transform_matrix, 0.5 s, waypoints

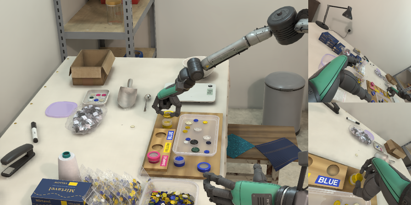R 563 -552 55, 0 2 -100, 90 -43 -1, 12, tips 18 27 107, 18 65 108, 6 44 67, -10 41 60, -22 41 54. L 436 117 274, 22 -96 -19, -97 -23 3, 96, tips 15 12 123, 21 -106 124, 4 -106 125, -13 -107 122, -28 -104 102. Camera 596 999 912, 1 -89 -46, -100 1 -4
right matrix: 0.430 0.903 0.001 0.563 0.903 -0.430 0.019 -0.552 0.017 -0.007 -1.000 0.055; gripper: 0.012; thumb: 0.018 0.027 0.107; index: 0.018 0.065 0.108; middle: 0.006 0.044 0.067; ring: -0.010 0.041 0.060; little: -0.022 0.041 0.054
left matrix: 0.075 -0.973 0.219 0.436 -0.173 -0.229 -0.958 0.117 0.982 0.034 -0.185 0.274; gripper: 0.096; thumb: 0.015 0.012 0.123; index: 0.021 -0.106 0.124; middle: 0.004 -0.106 0.125; ring: -0.013 -0.107 0.122; little: -0.028 -0.104 0.102

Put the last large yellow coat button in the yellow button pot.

right matrix: 0.431 0.902 0.004 0.564 0.902 -0.431 0.013 -0.554 0.013 -0.002 -1.000 0.051; gripper: 0.010; thumb: 0.017 0.029 0.106; index: 0.018 0.062 0.107; middle: 0.006 0.044 0.068; ring: -0.010 0.041 0.059; little: -0.021 0.041 0.054
left matrix: 0.074 -0.973 0.219 0.436 -0.172 -0.229 -0.958 0.117 0.982 0.033 -0.185 0.274
